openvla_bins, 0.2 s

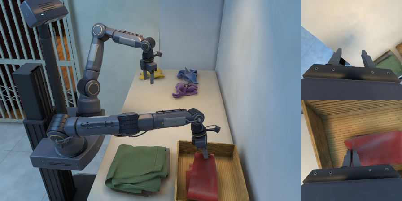R 275 272 1253, 31 88 36, -22 43 -88, 5. L -12 -125 1533, 2 85 52, 56 42 -71, 59. Base. Camera 973, -1 -85 -52

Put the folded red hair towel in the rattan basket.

126 117 116 129 126 127 6 128 128 128 128 128 128 138 128 128 128
